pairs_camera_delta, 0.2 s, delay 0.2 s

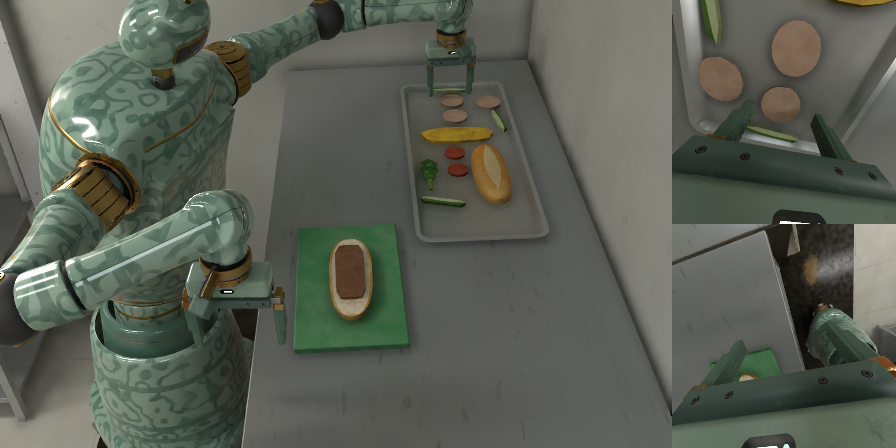R -139 160 1143, 6 79 61, -100 1 8, 110. L 272 -322 1889, 6 79 61, -100 6 2, 80. Base. Camera 1774, -6 -79 -61

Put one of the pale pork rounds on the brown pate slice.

R: position x=+0 y=+0 z=+0 | L: position x=+6 y=+11 z=+6 rotation rx=+0.2 ry=-0.5 rz=+0.6 grip=-10 | base forward=+0 left=+0 turn_left=+0.0
